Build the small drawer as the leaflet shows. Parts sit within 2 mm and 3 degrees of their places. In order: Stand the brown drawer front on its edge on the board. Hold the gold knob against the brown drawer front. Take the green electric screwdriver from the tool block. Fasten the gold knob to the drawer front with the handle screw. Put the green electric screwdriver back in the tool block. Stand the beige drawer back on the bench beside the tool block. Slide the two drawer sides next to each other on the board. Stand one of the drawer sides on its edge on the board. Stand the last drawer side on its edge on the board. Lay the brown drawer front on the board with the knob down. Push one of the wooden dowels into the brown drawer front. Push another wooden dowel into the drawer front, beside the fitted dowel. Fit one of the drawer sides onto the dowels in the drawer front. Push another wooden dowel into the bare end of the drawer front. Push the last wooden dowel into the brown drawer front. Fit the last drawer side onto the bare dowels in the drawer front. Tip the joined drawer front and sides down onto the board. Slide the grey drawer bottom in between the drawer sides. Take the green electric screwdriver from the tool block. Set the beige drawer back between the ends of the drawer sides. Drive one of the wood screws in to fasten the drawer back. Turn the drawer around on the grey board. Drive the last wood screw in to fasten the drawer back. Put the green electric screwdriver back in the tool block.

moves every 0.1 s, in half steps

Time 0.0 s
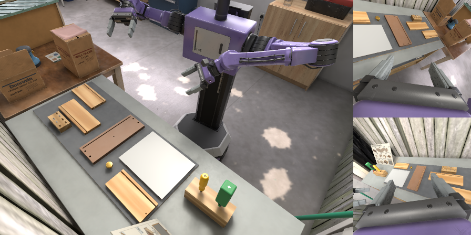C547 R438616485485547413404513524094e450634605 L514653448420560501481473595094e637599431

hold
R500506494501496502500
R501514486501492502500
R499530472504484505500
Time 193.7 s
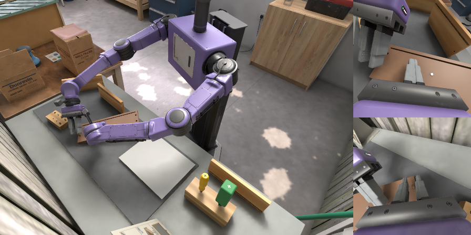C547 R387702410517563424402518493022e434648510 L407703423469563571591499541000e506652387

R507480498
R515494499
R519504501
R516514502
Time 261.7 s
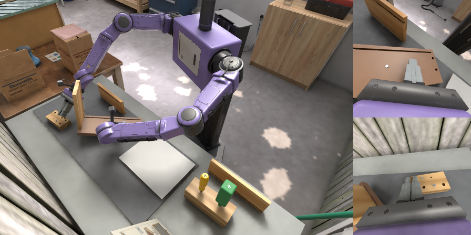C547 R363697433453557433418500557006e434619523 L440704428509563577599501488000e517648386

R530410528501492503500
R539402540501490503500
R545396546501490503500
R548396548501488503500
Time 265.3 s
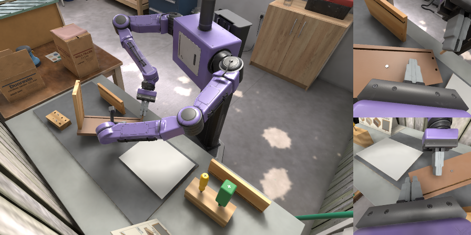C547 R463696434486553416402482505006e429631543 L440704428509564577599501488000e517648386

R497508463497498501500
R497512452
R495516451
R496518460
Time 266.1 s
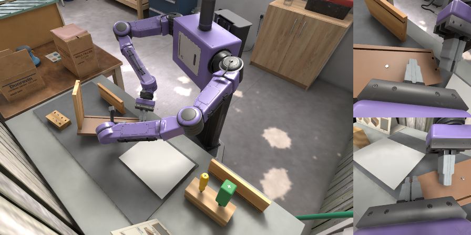C547 R462702424487552416402482504006e430636534 L440704428509564577599501488000e517648386

R494516498
R496514499
R496512499
R496510499
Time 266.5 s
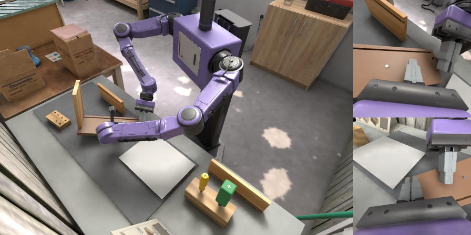C547 R462704424487552416402482504006e431638534 L440704428509564577599501488000e517648386

hold
hold
R496510499
R496512499502500501505
R494514498
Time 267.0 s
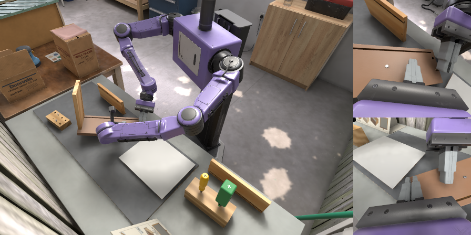C547 R462704424487551415402481504006e431639535 L440704428508564577599501488000e517648386

R494516498503500499514
R494516500
hold
hold
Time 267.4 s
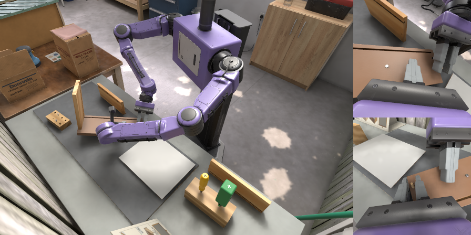C547 R461706424487552416402482504020e431640534 L440704428509564577599501488000e517648386

R498498499
R500490500
R502480501500500500494
R506472502
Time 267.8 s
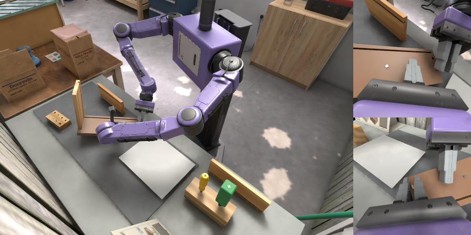C547 R462704424487552416402482504014e430638535 L440704428509564577599501488000e517648386

R506468502500500500491
R504476501
R503482499
L500514500
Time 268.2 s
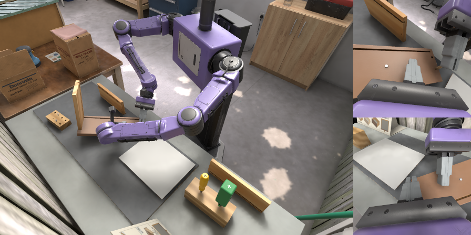C547 R462700424487552416402481504003e430635535 L441704428509563577599500488000e517648386

R498500499500500500495 L498510499
R498508499
R496514499 L498512499
R496518499
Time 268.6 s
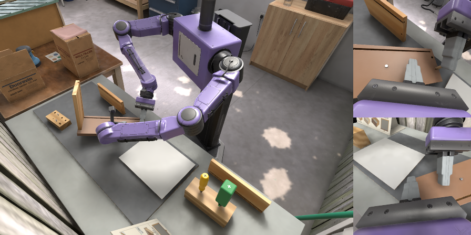C547 R462701424487552416402481504000e430635535 L441704428509564577599500488000e517648386

R494520498
R494520498
R494524500
R492530499
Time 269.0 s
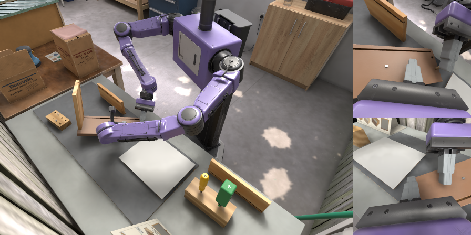C547 R462703424487551415402481504000e430637535 L441704428509564577599501488000e517648386

R491532501
R491530501 L498514499
R491530501
hold
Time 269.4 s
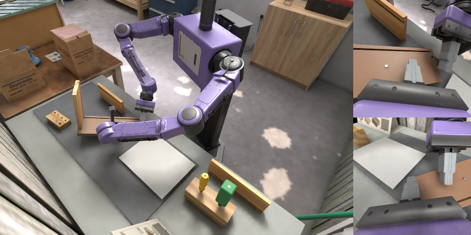C547 R462704424487550414402480503000e431639535 L441704428508564576599501488000e517648386

hold
hold
R492522504
R494514504
R497496507
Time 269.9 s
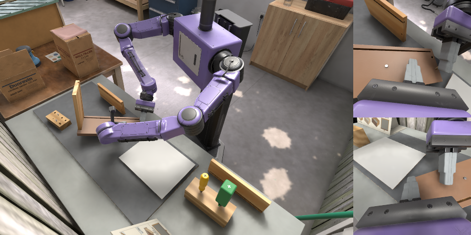C547 R462704423487551415402481504000e431639535 L441704428508564577599501488000e517648386

R498478512505502498500
R493456519
R480442525501504498500
R455442535501506498500 L499512497
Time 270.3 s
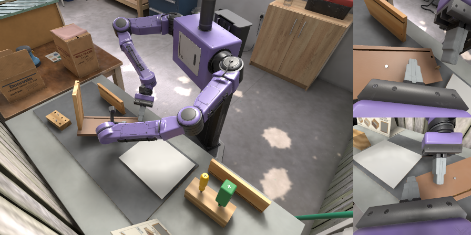C547 R461697427486552416402482505000e429633538 L441704428509563577599501488000e517648386

R429446542501508496500
R410450548501510496500
R400452550500510496500
R396454551500512496500
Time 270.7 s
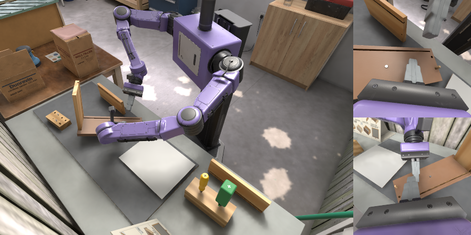C547 R444686437482552417402484511000e429624552 L441704428509563577599500488000e517648386

R393456552500512496510
R390464549500512496507
R388474548500512494510
R383486544500512494500
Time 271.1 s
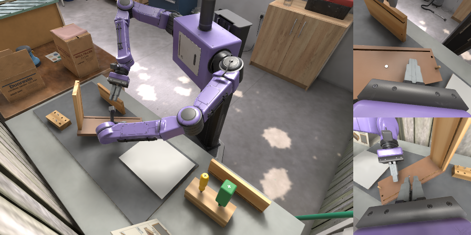C547 R427680445478553418402487518010e432617566 L441704428509563577599500488000e517648386

R380494536500514494505
R375500526502516494500
R372502517502518494506
R371502508500518494500
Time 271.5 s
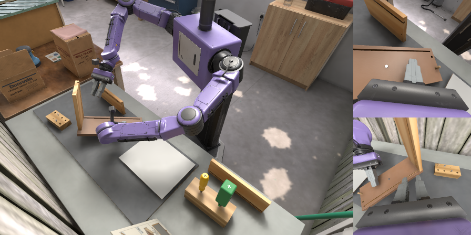C547 R402679451472554421404491528021e433612568 L441704428509563577599500488000e517648386

R375502498500520494500
R379508481500520494500
R387516465500520494500
R398534447500520494500
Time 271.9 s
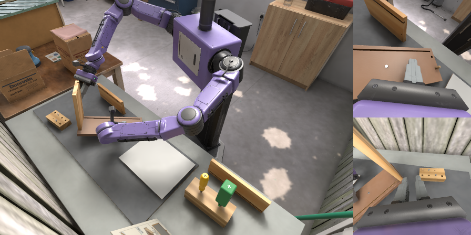C547 R380681447465555424408495539021e432608556 L441704428509564577599500488000e517648386

R408548438500520494500
R420562434500520494500
R429564437500518494500
R447554448500514496500
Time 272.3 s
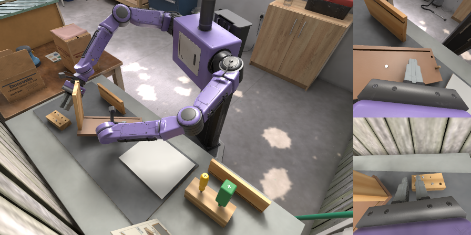C547 R365691436459557429413499550021e432614534 L441704428509563577599500488000e517648386

R463538461
R480524478501506498500
hold
hold
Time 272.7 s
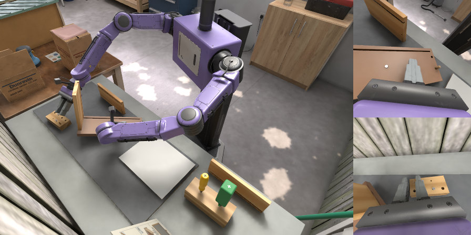C547 R362694433457557430415500552021e434619523 L441704428509563577599500488000e517648386

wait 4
R499504497
hold
R499504497
hold
hold
R496508494
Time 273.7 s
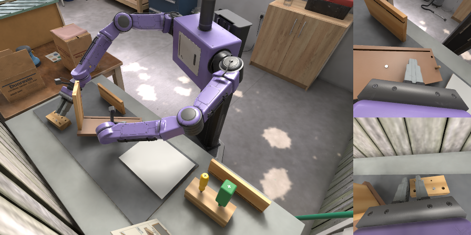C547 R362695433457557430415500552021e434619523 L441704428509563577599501488000e517648386

R493514489
R489522483
R484528479
R486530475
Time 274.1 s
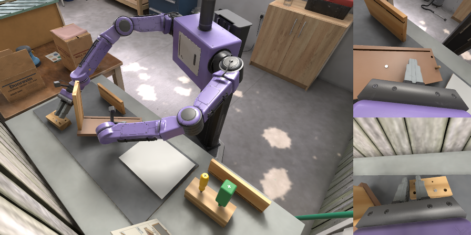C547 R361698430457557430415500552021e435623518 L441704428509563577599501488000e517648386

R487532478
R489528483
R492526488
R493520491
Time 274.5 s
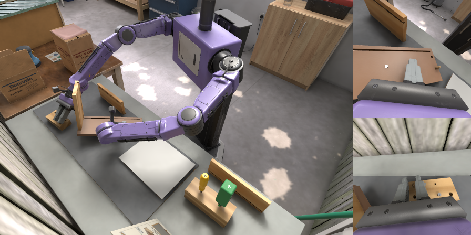C547 R359703427457557430415500552021e438630513 L440704428509563577599501488000e517648386

R496514494
R497508497
hold
hold
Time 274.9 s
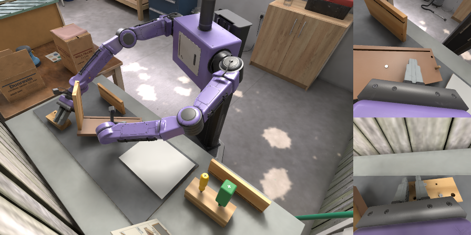C547 R359704426457557430415500552021e439633512 L440704428509563577599501488000e517648386

hold
R499502497500500500479
hold
hold
hold
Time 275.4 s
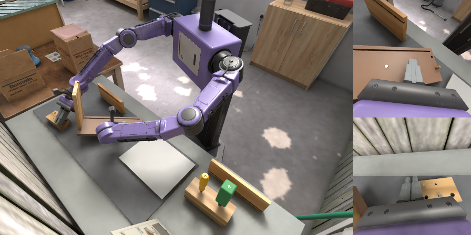C547 R359704426457557430415500553006e439633512 L440704428509563577599501488000e517648386

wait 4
R498498499
R498490499
R497476501
R499460504
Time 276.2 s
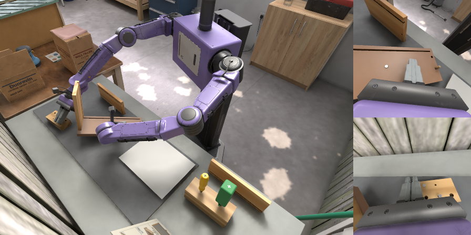C547 R359702426457557430415500552006e438631512 L440704428509563577599501488000e517648386

R506444513500498500500
R515426523500496500500
R528412538502492501500
R539402549502490501500
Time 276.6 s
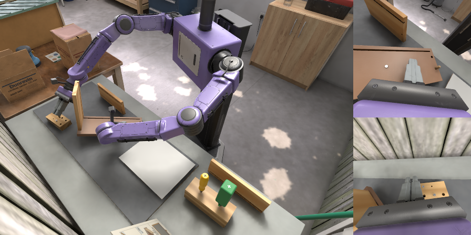C547 R361689430458557429414499551006e436616519 L440704428509563577599501488000e517648386

R546398555501488503500
R547398558499488502500
R549400559501488503500
R550406561501488503500
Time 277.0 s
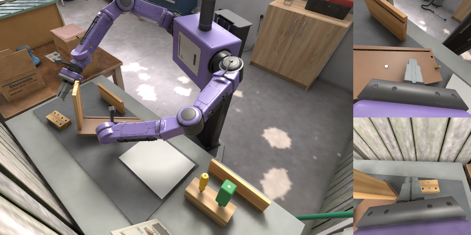C547 R370670441461556427411497545006e438596536 L440704428509563577599501488000e517648386

R560424563501486503500
R571446567501484503500
R588472562500482504500
R603490555500480504500
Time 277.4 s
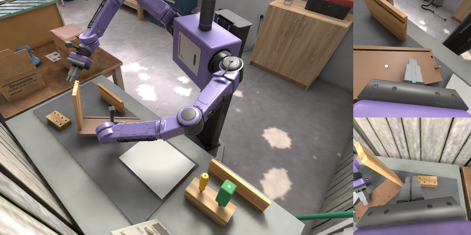C547 R383658453467555423407494537006e444585552 L440704428509563577599501488000e517648386

R617502541502478505500
R626504530502478505500
R629504516502480505500
R628506505500482504500
